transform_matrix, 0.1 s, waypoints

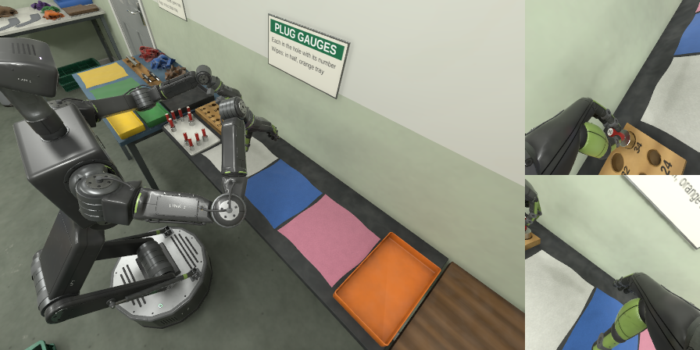R 555 -214 178, 0 0 -100, 100 0 0, 96, tips 15 -12 123, 21 106 124, 4 106 125, -13 107 122, -28 104 102. L 668 109 93, 5 -3 -100, -87 50 -5, 5, tips 15 -36 124, 24 -53 125, 7 -58 125, -11 -43 56, -22 -42 51. Base. Camera 123 -766 794, 41 51 -75, 77 -64 -1
right matrix: -0.001 1.000 -0.002 0.555 1.000 0.001 0.000 -0.214 0.000 -0.002 -1.000 0.178; gripper: 0.096; thumb: 0.015 -0.012 0.123; index: 0.021 0.106 0.124; middle: 0.004 0.106 0.125; ring: -0.013 0.107 0.122; little: -0.028 0.104 0.102
left matrix: -0.496 -0.867 0.047 0.668 -0.868 0.495 -0.026 0.109 -0.001 -0.053 -0.999 0.093; gripper: 0.005; thumb: 0.015 -0.036 0.124; index: 0.024 -0.053 0.125; middle: 0.007 -0.058 0.125; ring: -0.011 -0.043 0.056; little: -0.022 -0.042 0.051
base: 0.000 0.000 0.000

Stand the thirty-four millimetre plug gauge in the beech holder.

right matrix: -0.001 1.000 -0.001 0.555 1.000 0.001 0.000 -0.213 0.000 -0.001 -1.000 0.178
left matrix: -0.496 -0.867 0.047 0.669 -0.868 0.495 -0.026 0.108 -0.001 -0.053 -0.999 0.089; gripper: 0.000; thumb: 0.015 -0.055 0.117; index: 0.022 -0.045 0.122; middle: 0.005 -0.045 0.119; ring: -0.010 -0.043 0.056; little: -0.021 -0.041 0.051
